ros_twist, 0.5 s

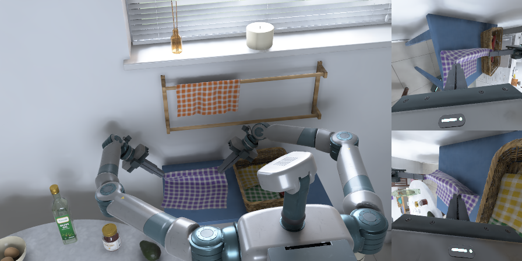R 691 113 101, -1 68 -73, 0 -73 -68, 2. L 711 382 98, 0 -71 -71, 0 -71 71, 2. Base. Camera -752 312 1364, 81 -5 -58, -10 -99 -5

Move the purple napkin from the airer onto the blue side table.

right_twist: {linear: {x: -0.087, y: 0.008, z: -0.040}, angular: {x: -0.02, y: 0.07, z: 0.07}}
right_gripper: {position: 0.000}
left_twist: {linear: {x: -0.086, y: 0.009, z: -0.039}, angular: {x: 0.00, y: 0.08, z: -0.09}}
left_gripper: {position: 0.000}
cmd_vel: {linear: {x: 0.000, y: 0.000}, angular: {z: 0.000}}
